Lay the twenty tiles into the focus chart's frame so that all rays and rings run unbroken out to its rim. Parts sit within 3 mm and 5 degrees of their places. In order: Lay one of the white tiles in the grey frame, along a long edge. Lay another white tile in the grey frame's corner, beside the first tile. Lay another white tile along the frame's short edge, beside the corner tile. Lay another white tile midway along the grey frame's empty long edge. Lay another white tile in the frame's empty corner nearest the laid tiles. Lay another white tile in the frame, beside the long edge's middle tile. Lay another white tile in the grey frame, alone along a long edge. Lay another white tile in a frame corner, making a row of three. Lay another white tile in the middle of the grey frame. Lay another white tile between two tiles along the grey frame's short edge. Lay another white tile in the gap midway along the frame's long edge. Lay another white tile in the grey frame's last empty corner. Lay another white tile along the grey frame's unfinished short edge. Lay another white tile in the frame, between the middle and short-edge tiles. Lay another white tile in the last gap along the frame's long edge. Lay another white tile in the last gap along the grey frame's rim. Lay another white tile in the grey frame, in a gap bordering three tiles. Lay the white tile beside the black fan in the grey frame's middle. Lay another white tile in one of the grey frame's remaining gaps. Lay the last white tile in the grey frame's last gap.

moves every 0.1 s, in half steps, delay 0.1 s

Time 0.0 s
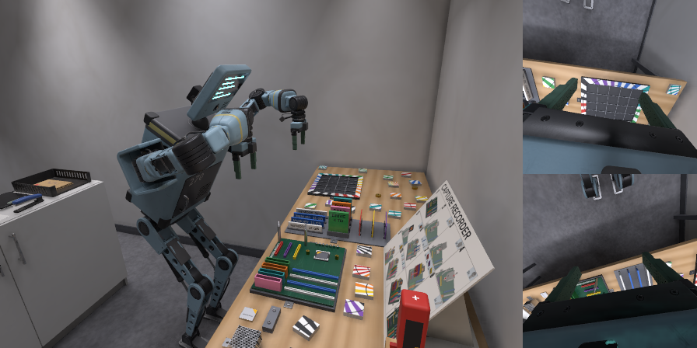C520 R481594521501600500545499589110e449554451 L544597616500600500545500589110e496540677

hold
R500494500e503504500 L500494500
R500482500e510512502 L500482500e497482500
R500468500499500498500e512508505 L500466500499500498500e494464500
R498456501e509494508 L500454500e493452498
R498444501e508484509 L498446501e492448496
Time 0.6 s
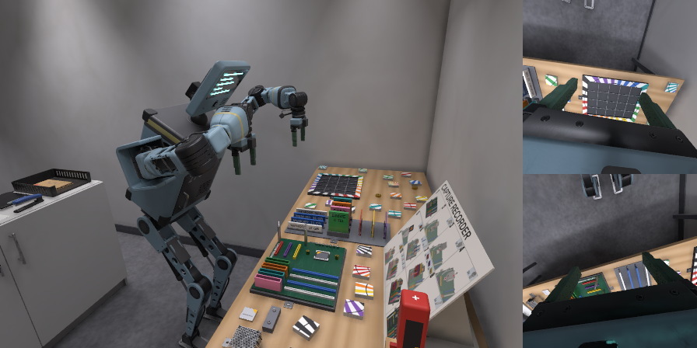C520 R481589521502600500545499589110e450555452 L544591616501600499545500589110e495536677

R500450500e502480509 L498450501500500500500e495452497
R500456500499500498500e499474508 L500454500e495452497
R501462502e497472505 L500462500e495454497
R500464500e495474507 L500464500e496456498
R500462500e494472505 L500462500e496452498
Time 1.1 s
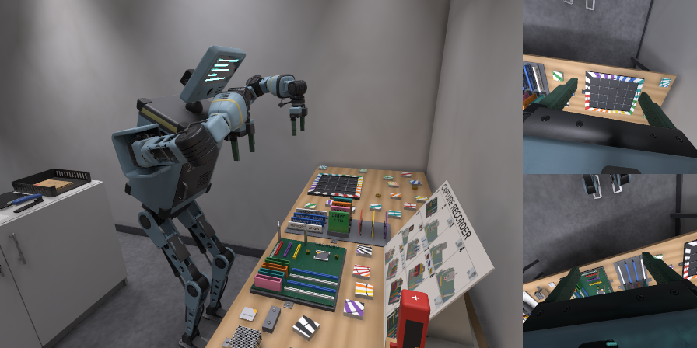C520 R480575521502600499545500589110e451547455 L544577617501600500545500589110e493520676

R500460500e491468508 L500458500e495448497
R500462500e491470508 L500460500e493446495
R500468500501500502500e488476507 L502470499e496448493
R502484499e487486506 L502486499501500502500e501456492
R503500500501500502500e494500505 L502500499
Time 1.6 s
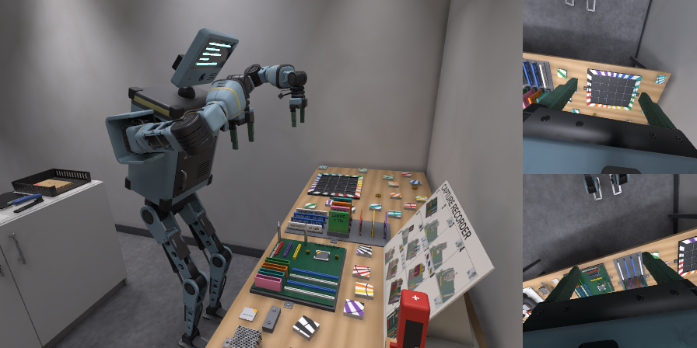C520 R480565521502600500545499589110e449541456 L544568616501600500545500589110e492508675

Re501510502 L502506499
R500502500
L500494500
hold
hold
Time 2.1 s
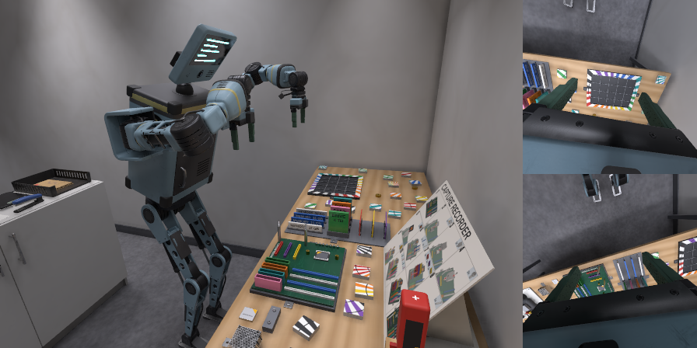C520 R481566521501600500545499589110e448541457 L544569616500600500545500589110e493505674

B502497499
B506493497
B511489495
B514485494
B518481492
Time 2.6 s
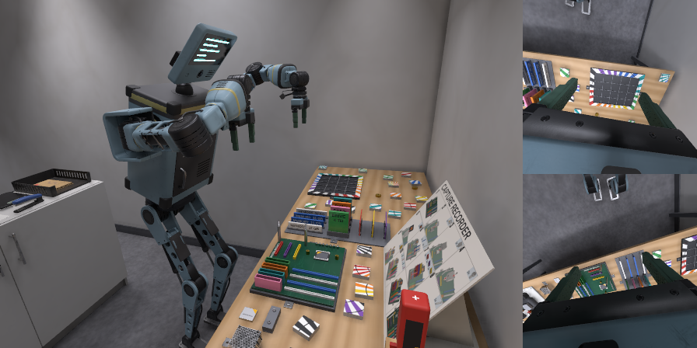C520 R482566514501600500546499589110e448541450 L546569609500600500546500589110e496506667

B521477490
B524474489
B527471488
B529468487
B531466486
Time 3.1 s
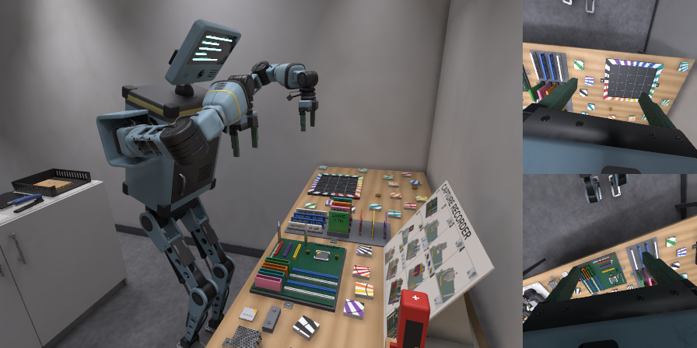C520 R484566494501600500550499587110e448541434 L552569586500600500549500587110e503506649

B532464485
B533463484
B534462484
B534463484
B533463485
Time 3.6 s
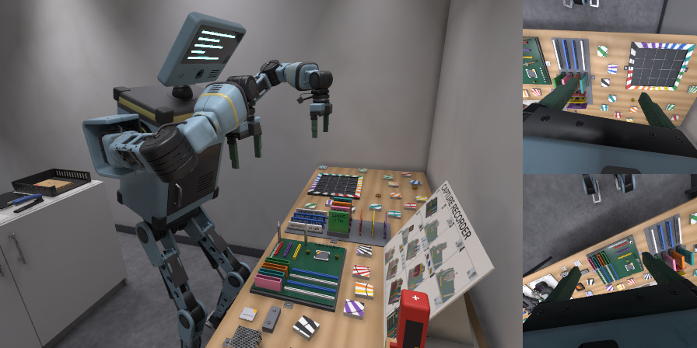C520 R486566462501600500555499584110e447541405 L560569550500600500554500584110e514505616

B532464485
B531465485
B530467486
B528470487
B525473489
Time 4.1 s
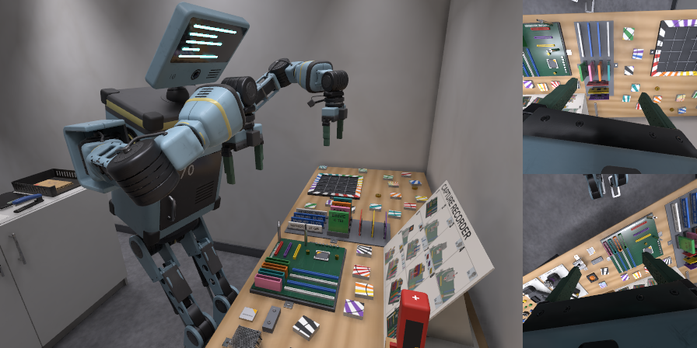C520 R486566432501600500560499580110e443541378 L565569516500600500559500581110e523505584

B522476490
B519479491
B516483493
B512487495
B508492496
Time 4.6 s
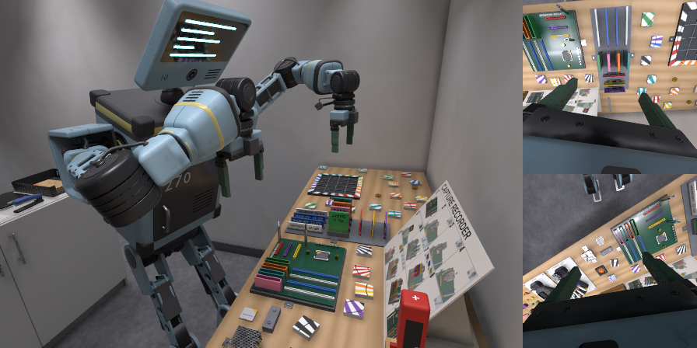C520 R486566414501600500562499578110e441541359 L567569495500600500562500579110e528505563

B504496498
hold
hold
hold
L500500500
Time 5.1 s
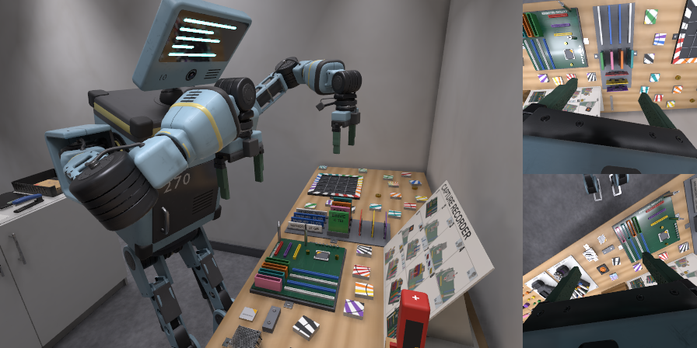C520 R485566412501600500563499578110e440541356 L567569493500600500562500578110e529505559

hold
hold
hold
L497508505
L493518514500500500460
L489536530500500500460
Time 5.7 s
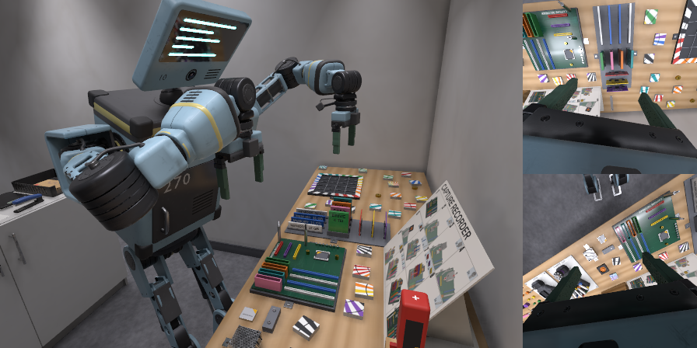C520 R485566412501600500563499578110e440541356 L567570493500600500562500578110e529506560

L483554545500500500460
L476574562
L471584569
L475574557
L482556541e481556542
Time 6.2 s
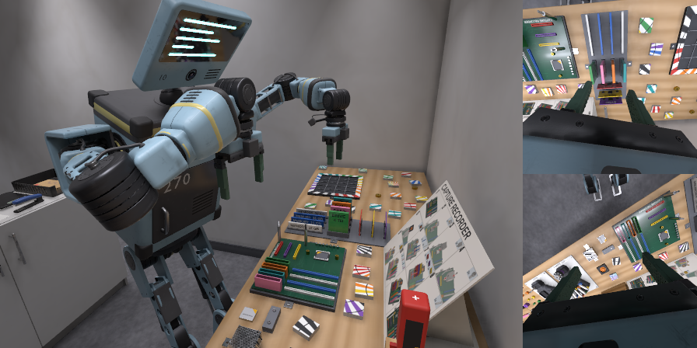C520 R486566412501600500563499578110e440541356 L561586506500600500562500578062e526522575

L484548534e476494521
L481552540e468450511
L475570555e464442510
L471586569e465456511
L469592575e472476510
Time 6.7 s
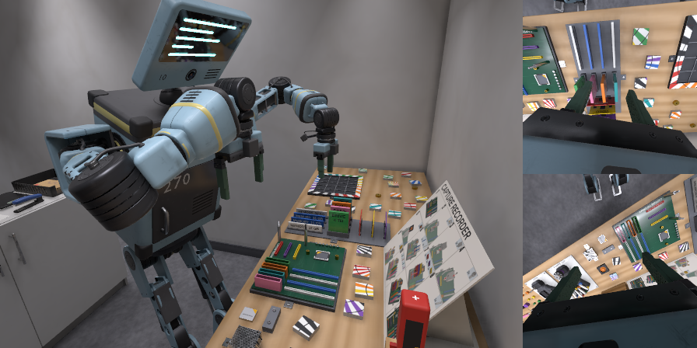C520 R485566412501600500563499578110e440541356 L556603519501600500562500578062e519522581

L471586571e481492511
L479564552
L486538530
L493516504500498500500
L498500479
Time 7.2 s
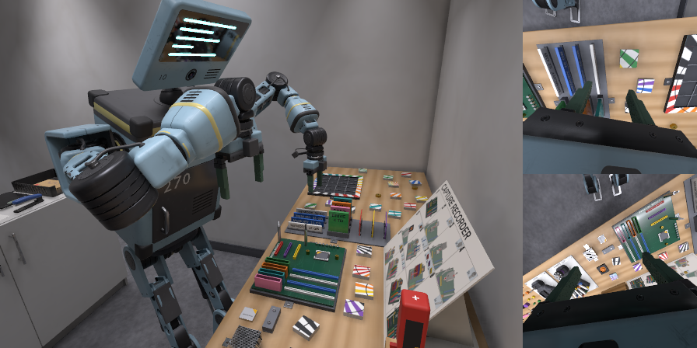C520 R486566412501600500563499578110e440541356 L549623535500600500562500578062e515519584

L500492448500496500500
L501490423
L502490415501496502500
L502490415501494502500
L503490417500494500500
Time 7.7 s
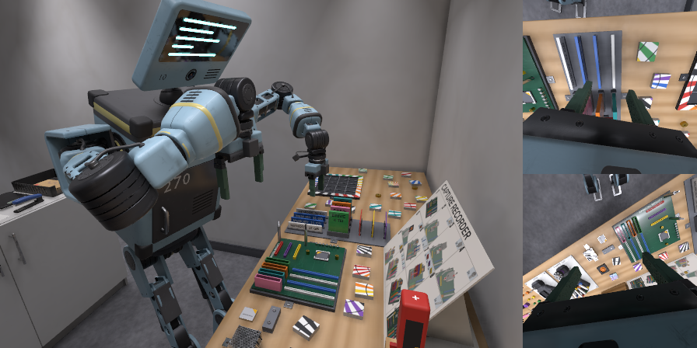C520 R485566412501600500563499578110e440541356 L549621519500600500560500580062e522532583

L501494418499496498500e534658466
L500496416499496498500e535646442
L501498411500496500500e538622421
L500500395502494499500e543610393
L499502378502494499500e548580373
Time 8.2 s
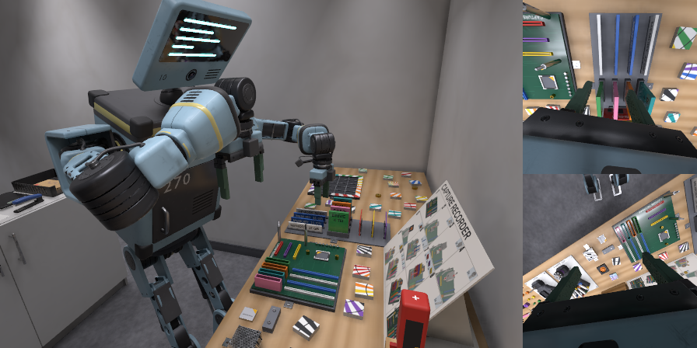C520 R486566412501600500563499578110e440541356 L550619496500600499556501583062e532570571

L498510368500494500500e549538372
L501518368500494500500e543512377
L500530372500492500500e526522379
L501536374497492500500e509530377
L501540374497494500500
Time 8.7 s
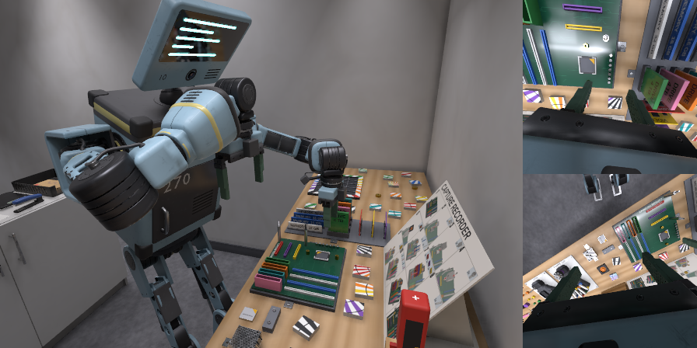C520 R486566412501600500563499578110e440541356 L550623460500600501550499587062e543583535

L501540374497494500500
L500542372498492501500
L500542372500492500500
L501540377499494498500
L502540381497494500500
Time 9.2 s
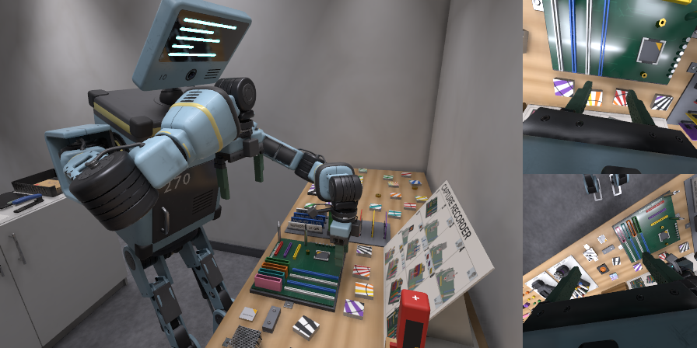C520 R486566412501600500563499578110e440541356 L550634425500600501544499590062e539588500

L500538398497494500500
L501532418497496500500
L502526446
L501520470497498500500
hold
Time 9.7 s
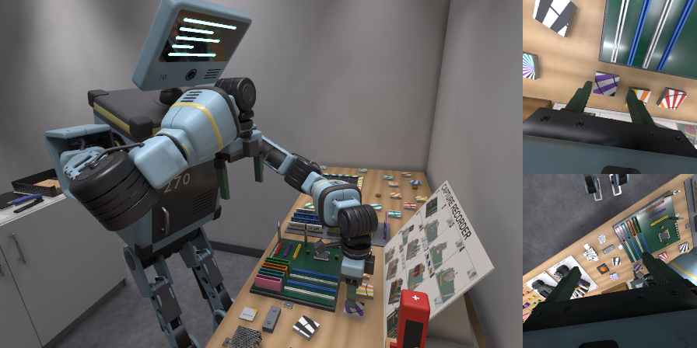C520 R485566412501600500563499578110e440541356 L550642400500600501540499592062e528583473

L502506499
hold
hold
hold
L500512500
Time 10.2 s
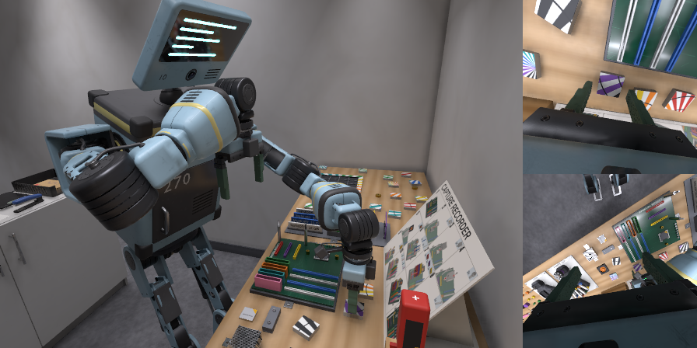C520 R486566412501600500563499578110e440541356 L550644399501600500539500592062e527583472

L501522502
L500526503
L500522500
L500514500
L500506500500498500475
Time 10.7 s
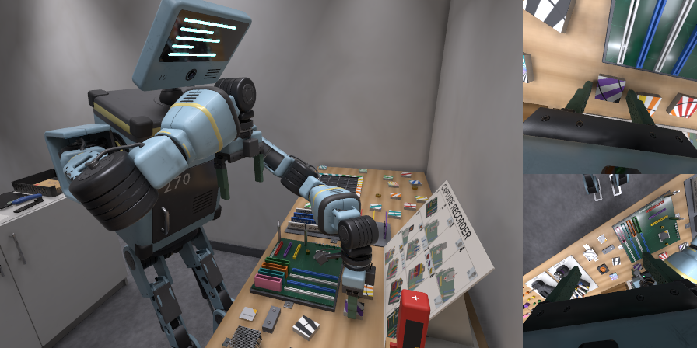C520 R486566412501600500563499578110e440541356 L550649399500600500539500592062e526585471

hold
hold
hold
hold
L500490500
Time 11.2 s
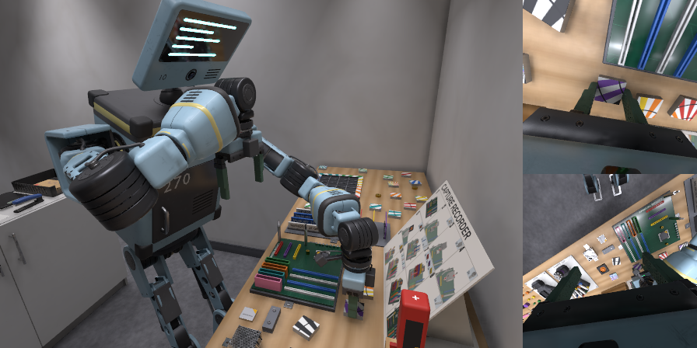C520 R486566412501600500563499578110e440541356 L550649399500600500539500592046e525585471

L501474502
L501446507500502500500
L501428517500504500500
L505438553500512500500
L508460590501520502500
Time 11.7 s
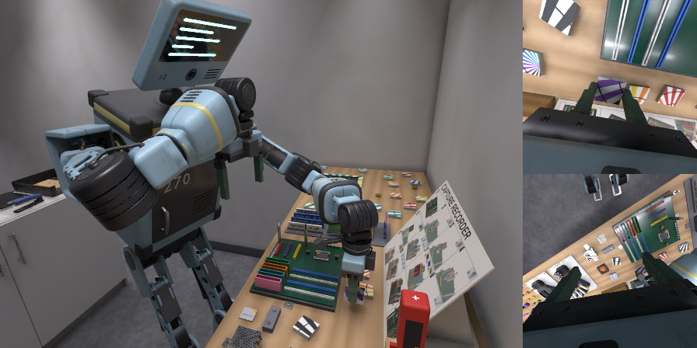C520 R485566412501600500563499578110e440541356 L551636404501600499543500590046e532584479

L512470613501524502500
L512466626501528502500
L513466633501528502500e540496631
L513466636503528500500e533484632
L513466636503530500500e530462635
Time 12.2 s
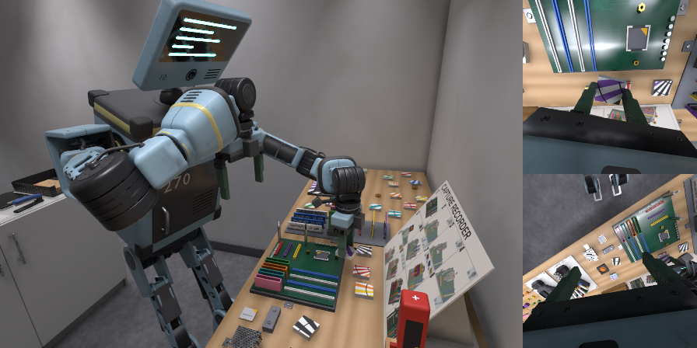C520 R486566412501600500563499578110e440541356 L554627435501600499562500579046e542586506

L513466636501530502500e518454636
L513466636501530502500e503456634
L514466635501530502500
L513474636501530502500
L514488637501530502500
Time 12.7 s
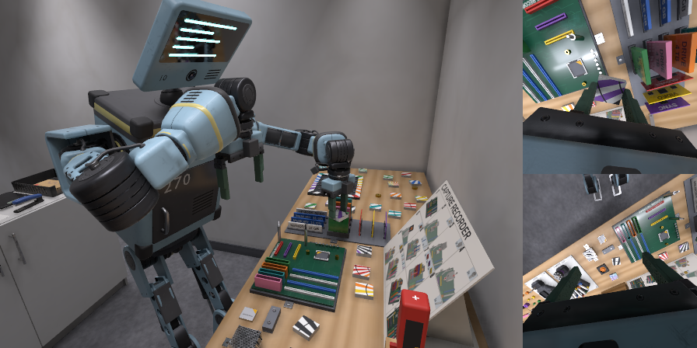C520 R486566412501600500563499578110e440541356 L557617476501600499583499555046e543572551

L512498639501530502500
L514500637501530502500
L514500637500530500500
L514502637500530500500
L513502636500530500500
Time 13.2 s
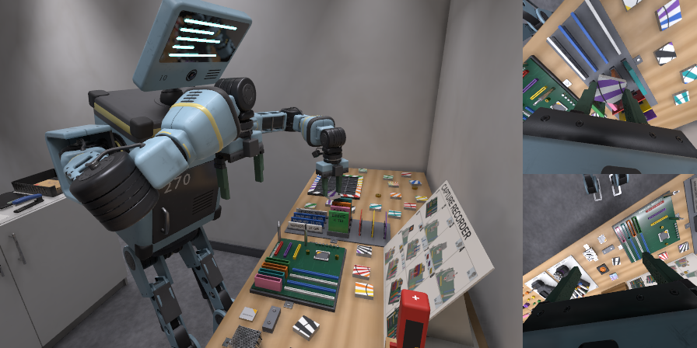C520 R486566412501600500563499578110e440541356 L561617514500600500596500529046e526549581

L513508636500528500500
L514520635500528500500
L514536632500530500500
L515546629500530500500
L515548629502528499500
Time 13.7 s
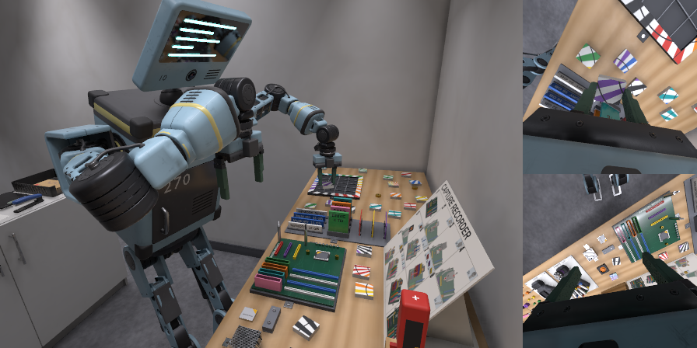C520 R485566412501600500563499578110e440541356 L565624551500600499600500502046e511529590

L512548629502528499500e485502510
L512548629500530500500
L513550627500530500500
L513550627502528499500
L512544613502526499500
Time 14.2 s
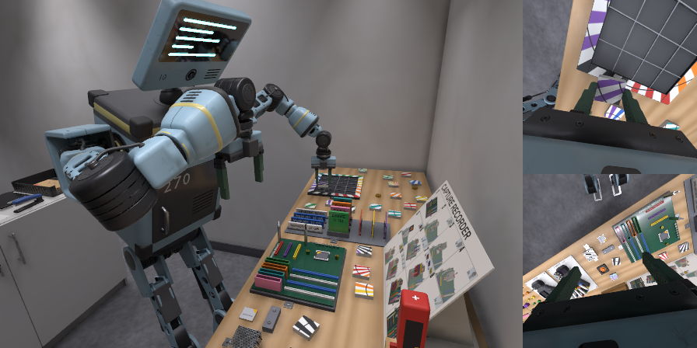C520 R486566412501600500563499578110e440541356 L568638587500600499597500476046e509533592

L509536592502522499500
L507526564502516499500
L504516536500510500500
L502510514
L500504506
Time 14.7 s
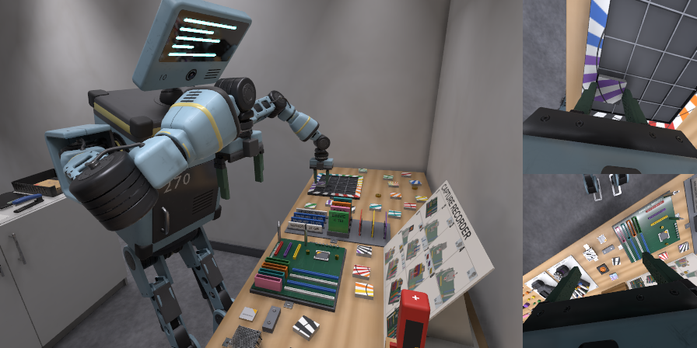C520 R486566412501600500563499578110e440541356 L570644603500600500593500463046e512539591

hold
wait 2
L500502500
L500506503503500500500
L501508504
L500510503
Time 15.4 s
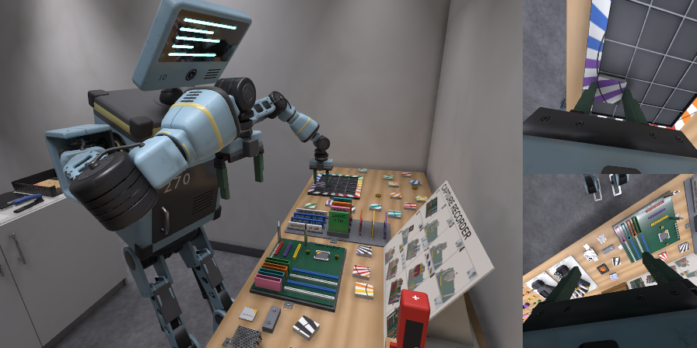C520 R486566412501600500563499578110e440541356 L569645604500600501593500463046e512539591

L498510501
L500510500
hold
L500504500500500500510
L500502500500500500508
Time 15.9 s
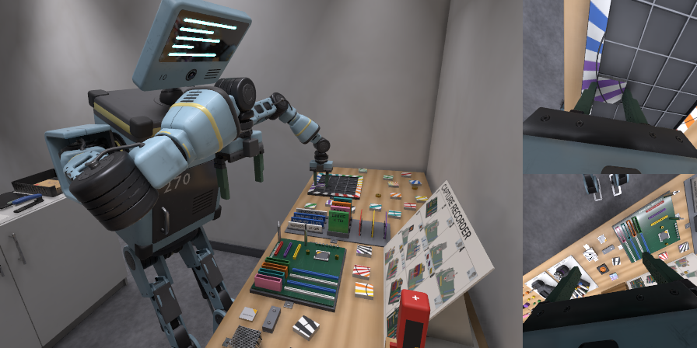C520 R486566412501600500563499578110e440541356 L569647604500600501593500463046e513541590

hold
hold
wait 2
L500490497
L502480493500500500508
L507472474
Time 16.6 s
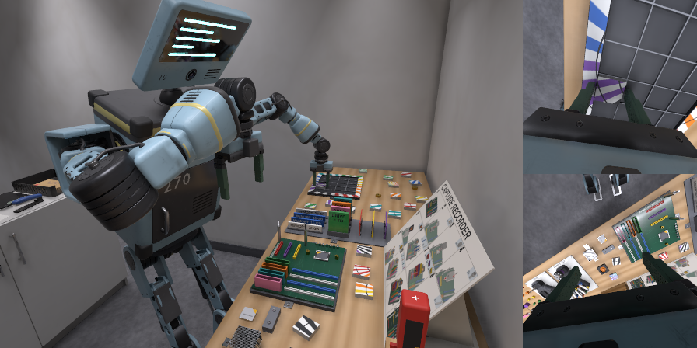C520 R486566412501600500563499578110e440541356 L570646603500600501593500463054e513540591

L515470446
L521476417
L527484396
L531490388
L530494386
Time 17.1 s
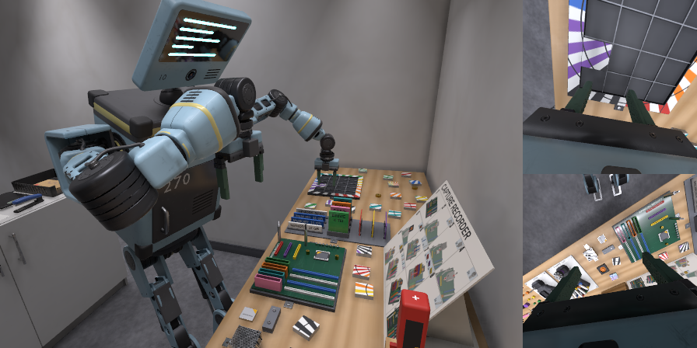C520 R485566412501600500563499578110e440541356 L574640586500600501593500463062e514538590

L530498386
L530504386
L531508388
L531512390500502500500
L525516408
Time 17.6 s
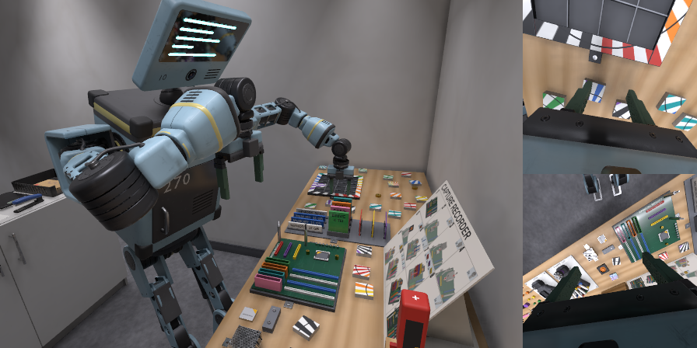C520 R486566412501600500563499578110e440541356 L584641551500600501593500463062e525551582

L517516431
L511514460
L506510479
L502506493
hold
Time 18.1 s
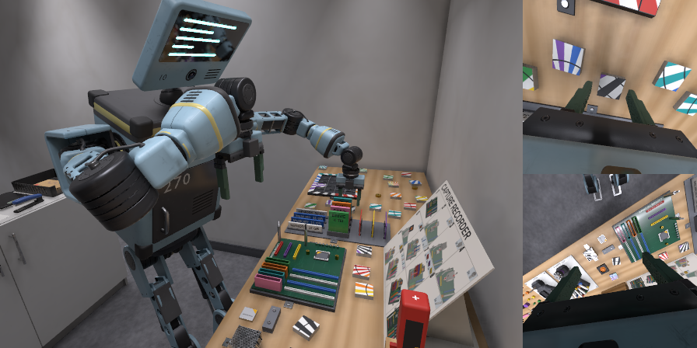C520 R486566412501600500563499578110e440541356 L587644538500600501593500463062e529557577

hold
hold
hold
L500510500
L503518500
L503518500
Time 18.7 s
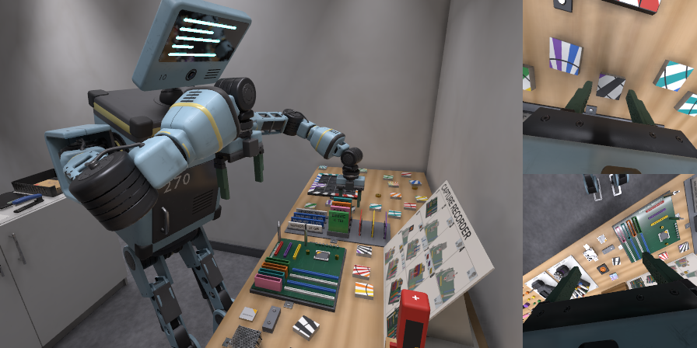C520 R485566412501600500563499578110e440541356 L587647538500600501593500463062e530558576

L501514502499498498500
L500510500
L500506500500500500475
hold
hold
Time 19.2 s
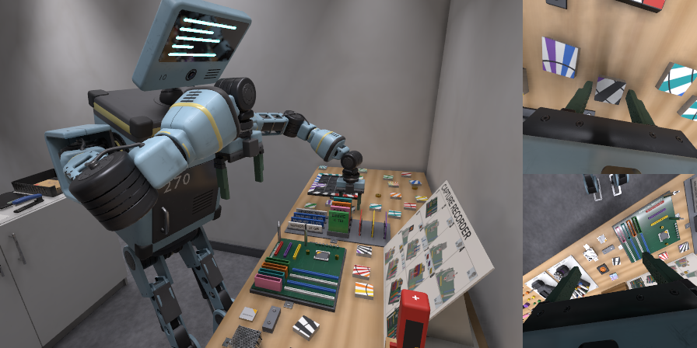C520 R485566412501600500563499578110e440541356 L588649538500600500593500463054e530559576

hold
L499498498
L499490498
L498478504
L491464523
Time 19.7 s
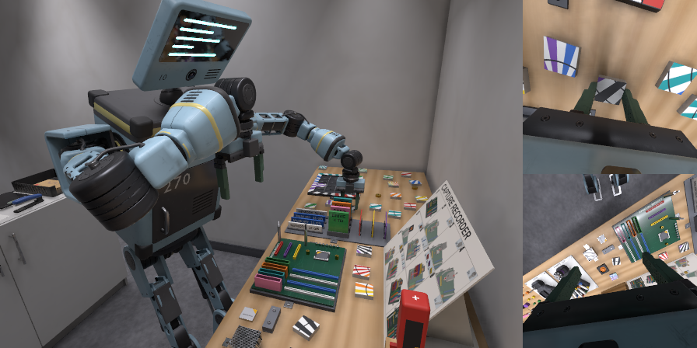C520 R486566412501600500563499578110e440541356 L587648538500600500593500463046e530559576

L482458550
L467468582
L454482607
L452490617e445436541
L451498619e447450534
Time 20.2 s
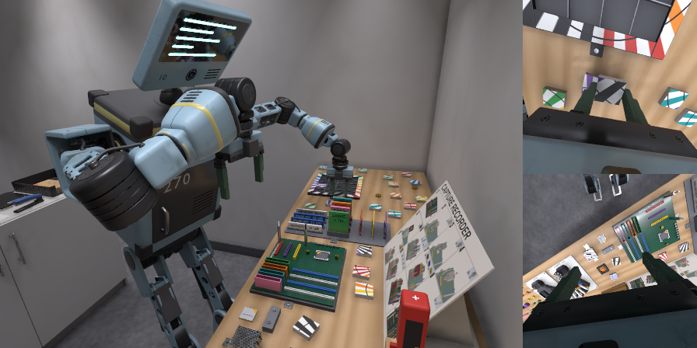C520 R485566412501600500563499578110e440541356 L578639561501600501593500463046e518542587

L450504618
L452508614
L461512596
L471516574
L482514544
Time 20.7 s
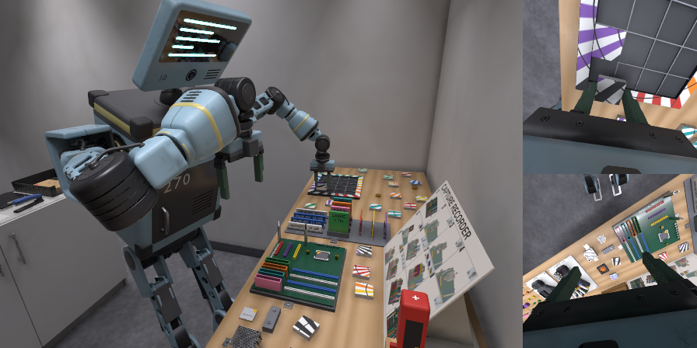C520 R485566412501600500563499578110e440541356 L567641588500600500593500463046e510535591

L492510522
L496506508
hold
hold
hold
L502508499
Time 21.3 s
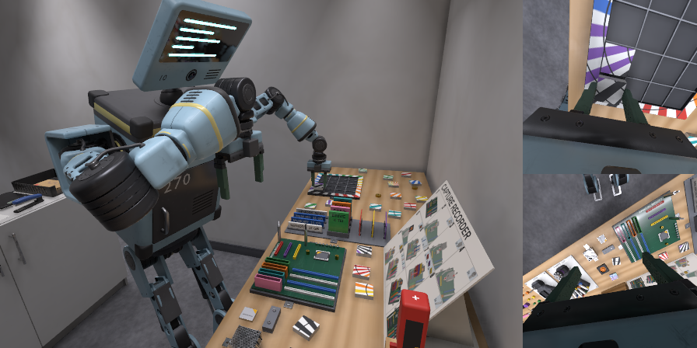C520 R485566412501600500563499578110e440541356 L565643592500600501593500463046e509535592

L502518499
L500520500
L500516500
L500510500498498501500
L500506500498498501510
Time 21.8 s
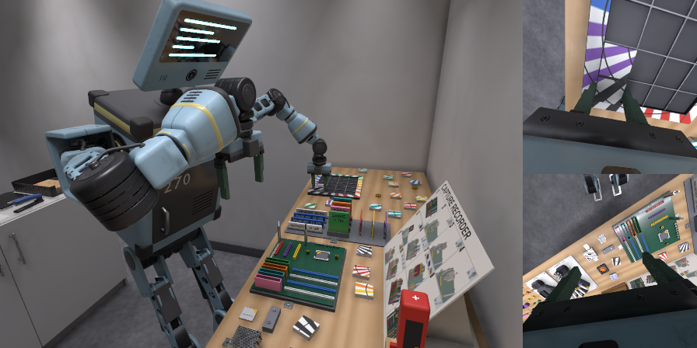C520 R486566412501600500563499578110e440541356 L565647592500600501593500463046e511537591

L500502500500500500508
hold
hold
hold
hold
R497502490e488494492 L500490497
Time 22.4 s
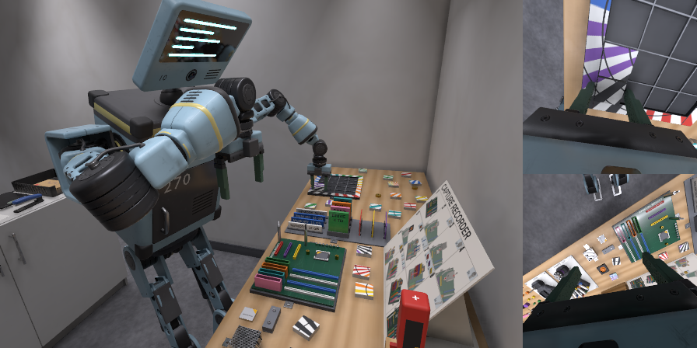C520 R485566412501600500563499578110e440541356 L565648592500600500593500464054e511537591

R488504476e472488482 L497478490500500500508
R476514453e446480467 L490470464500502500500
R466528429501500502500e417472455 L483464433500504500500
R457544405e391478448 L476460403500506500500
R452554397e390508454 L473456384500506500500
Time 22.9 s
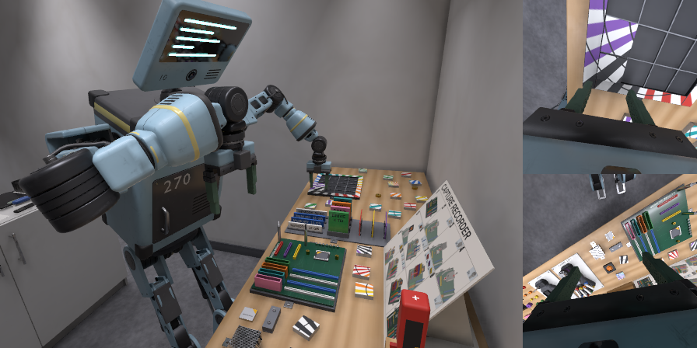C520 R480571399501600500563500578110e428537349 L562640582500600500592500462062e509533592

R456554411e412530467 L471456375501506502500
R469546435e435530479 L471456373500506500500
R482530460498500501500 L471456375498506501500
R492518481 L472456377498506501500
R498508491 L471456375500506500500
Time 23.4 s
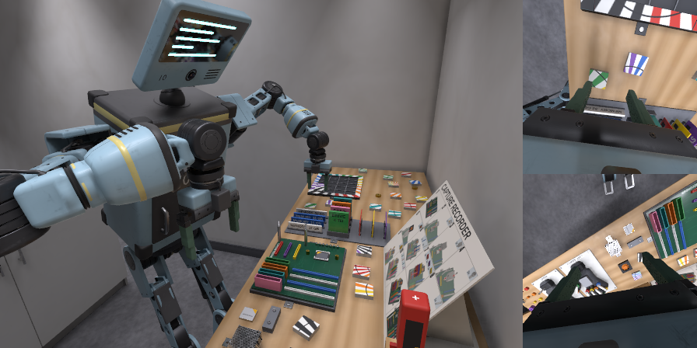C520 R471583380500600500563500578110e406542341 L554628547500600500590500456062e509528591

L471458375500506500500
L471466373498506501500
L471478370498508501500
L471490370500508500500
L470498368500506500500e578622419
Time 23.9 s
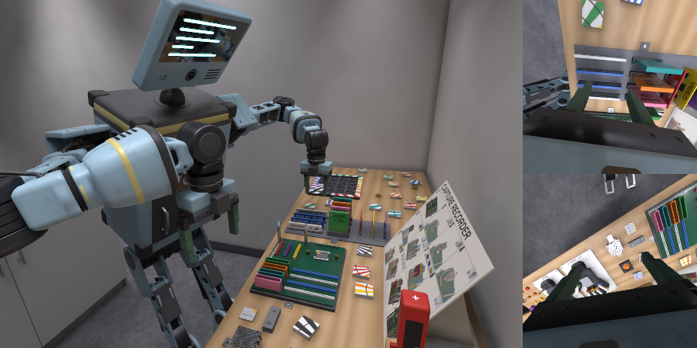C520 R471583380500600500563500578110e406543340 L545619507500600500586500450062e526550581

L470502368500506500500e574614393
L470504365500508500500e566602376
L469508367500508500500e553588364
L469512367500506500500
L469514367500506500500
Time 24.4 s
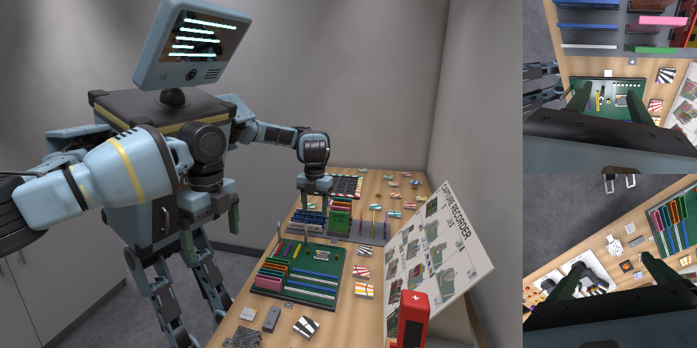C520 R471583380500600499563500578110e406543340 L538620474500600501584500445062e541573554

L467516365498508501500e520526360
L467524368498508501500e511512368
L470532371499506498500
L470536371499508498500
L470536371497508500500
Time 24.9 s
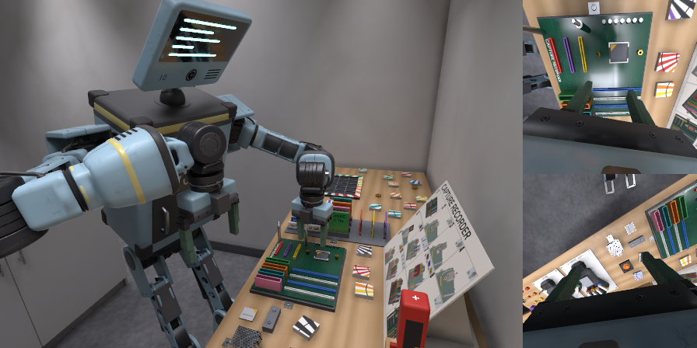C520 R471583380500600500563500578110e406543340 L530627438500600501580501440062e545583515

L470538371498506501500
L470538371498506501500
L470538371497508500500
L471540375497508500500
L476540397
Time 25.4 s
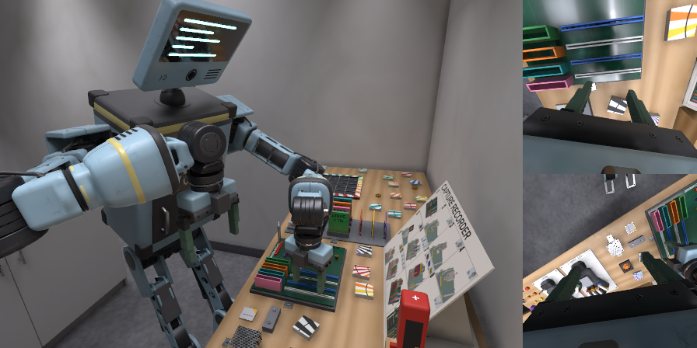C520 R471583380500600500563500578110e406543340 L521637402500600501576501435062e533585481

L484538425497504500500
L493530454
L498518476
L501510492
L500504497
